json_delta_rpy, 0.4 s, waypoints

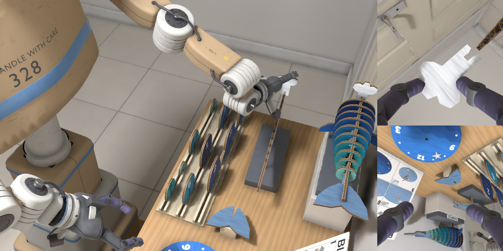R 402 -194 273, 46 49 -75, -73 68 0, 59, tips 0 -38 146, 0 37 147. L 557 423 227, 30 90 -33, -63 -7 -78, 34, tips 0 26 146, 0 -25 146. Base. Camera 678 -532 1007, -28 63 -73, 91 41 0

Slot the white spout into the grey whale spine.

{"right": {"position": {"x": 0.0, "y": 0.3, "z": -0.2}, "rotation": {"roll": -0.1, "pitch": 0.0, "yaw": 0.0}, "thumb": {"thumb_x": 0.0, "thumb_y": -0.2, "thumb_z": 0.0}, "index": {"index_x": 0.0, "index_y": 0.3, "index_z": 0.0}}, "left": {"position": {"x": -0.2, "y": 0.7, "z": -3.4}, "rotation": {"roll": -0.1, "pitch": 0.0, "yaw": -0.1}, "grip": 0.15, "thumb": {"thumb_x": 0.0, "thumb_y": -8.0, "thumb_z": -2.1}, "index": {"index_x": 0.0, "index_y": 12.6, "index_z": -2.7}}}
